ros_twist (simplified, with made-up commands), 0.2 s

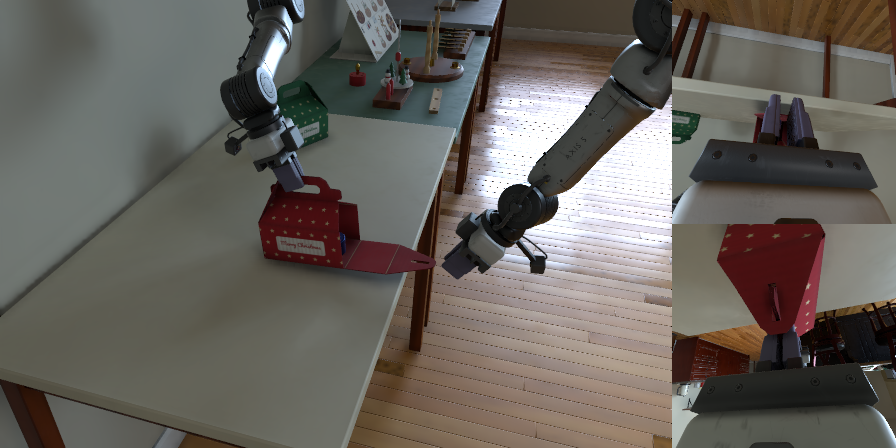R 148 2 948, -6 43 -90, -99 -13 0, 4. L 108 301 839, 8 -57 -82, 99 13 0, 13. Base. Camera 934 505 1452, -74 -40 -54, -47 88 0

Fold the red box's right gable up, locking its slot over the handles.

right_twist: {linear: {x: 0.003, y: -0.011, z: 0.002}, angular: {x: 0.08, y: 0.00, z: 0.00}}
right_gripper: {position: 0.000}
left_twist: {linear: {x: 0.008, y: -0.057, z: -0.049}, angular: {x: 0.00, y: 0.00, z: 0.00}}
left_gripper: {position: 0.013}
cmd_vel: {linear: {x: 0.000, y: 0.000}, angular: {z: 0.00}}
